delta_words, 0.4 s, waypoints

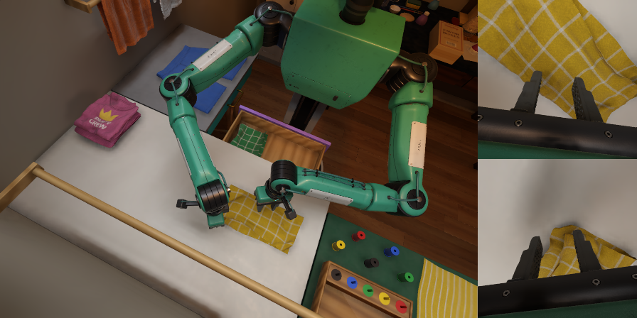R -8 828 238, 3 100 2, -21 -2 98, 40. L 169 812 270, -5 99 -12, -98 -7 -17, 40. Base. Camera 1664, 8 87 49, 100 -9 0

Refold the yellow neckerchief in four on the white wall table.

R right 11 up 2 away 13 tipaway 1 ccw 26 tipright 2 L left 40 down 4 away 43 tipnear 3 cw 15 tipright 1 B500500500
